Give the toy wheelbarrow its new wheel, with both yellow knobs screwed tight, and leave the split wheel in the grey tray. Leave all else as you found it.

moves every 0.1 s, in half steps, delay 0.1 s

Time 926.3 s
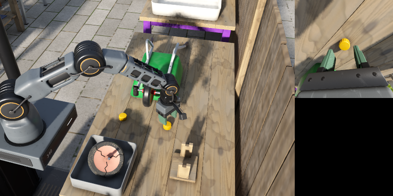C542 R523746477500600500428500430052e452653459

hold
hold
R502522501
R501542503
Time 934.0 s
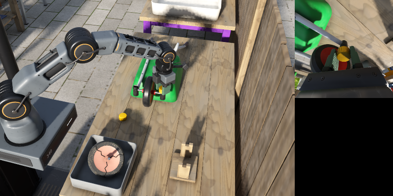C542 R518722498500600500556500417034e444644468

hold
hold
R502500501500500500500
R500498500500492500500
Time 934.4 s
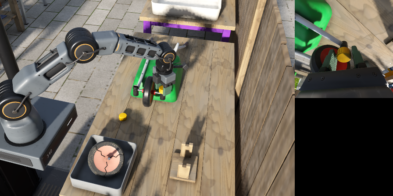C542 R518722498500600500556500417044e444644468

R500498500500452500500
R500498500500412500500
R500500500498394499500
R500500500498392499500
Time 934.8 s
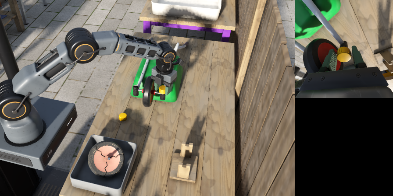C542 R518722498500600500592500460044e444644468

R500500500500392500500
R500500500500390500500
R500500500500390500500
R500498500500390500500
